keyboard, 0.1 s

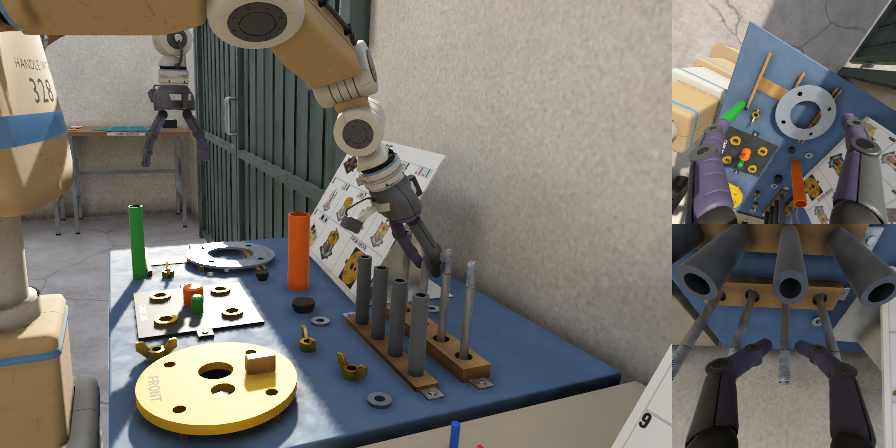R 142 248 772, 46 87 19, -38 0 93, 26, tips 0 -22 147, 0 20 147. L -330 146 1129, 0 100 0, 61 0 79, 126, tips 0 75 146, 0 -74 147. Base. Camera 367, 1 24 97, 100 -3 0

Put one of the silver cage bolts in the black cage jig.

R> f1
